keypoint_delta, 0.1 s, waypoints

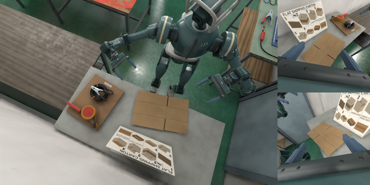R -42 869 425, 67 40 -62, -70 6 -71, 110. L 402 789 262, -76 56 -32, -31 13 94, 110. Base. Camera 1162, 3 95 31, 100 -3 0

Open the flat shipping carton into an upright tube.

R506535445499512524513511511 L500500500500500500500500500 B500500500
